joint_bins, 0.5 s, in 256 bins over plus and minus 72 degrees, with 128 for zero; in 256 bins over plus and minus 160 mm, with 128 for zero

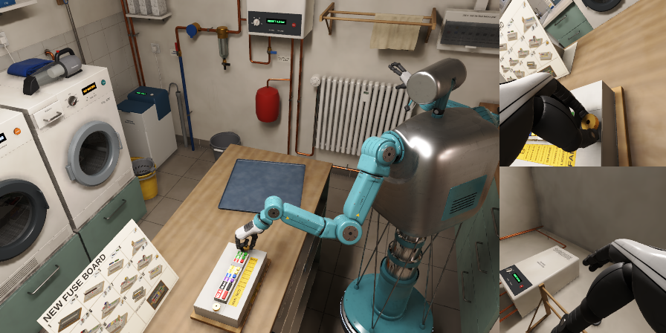R joints 38 61 -35 135 -29 -50 63, 528 -257 1294, 97 -11 -22, 25 32 91, 96, tips 15 -12 123, 21 106 124, 4 106 125. L joints -15 26 71 99 17 -79 18, 136 727 935, 0 0 -100, -22 -97 0, 9, tips 15 -29 124, 16 -61 125, 7 -44 72. Torso joints 387. Base. Camera -769 1082 2014, 75 -32 -58, -41 -91 -3

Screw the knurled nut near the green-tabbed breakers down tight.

128 128 128 128 128 128 128 255 128 128 128 128 128 128 128 128 128 120 130 132 123 152 136 103 0 128 126 126 129 131 126 128 128 124 128 128 128 128
